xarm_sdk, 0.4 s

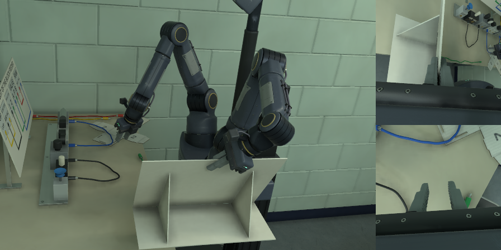R 414 -167 952, 23 -37 -90, -86 -51 -1, 34. L 241 489 1202, 56 -43 -71, -3 -87 50, 3. Base. Camera 612 1435 1788, -26 -87 -42, -96 24 10
right.set_servo_cartesian([414.1, -166.6, 951.9, -179.6, -26.0, -59.2])
right.set_gripper_position(264)
left.set_servo_cartesian([241.2, 488.6, 1201.7, 145.0, -29.7, 17.5])
left.set_gripper_position(22)
base.move(0.0, 0.0, 0.0)

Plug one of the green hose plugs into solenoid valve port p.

right.set_servo_cartesian([331.4, -133.5, 925.5, -180.0, -25.9, -83.4])
left.set_servo_cartesian([240.7, 488.8, 1202.3, 144.7, -29.6, 17.6])
left.set_gripper_position(2)
base.move(0.1, 0.0, 0.0)
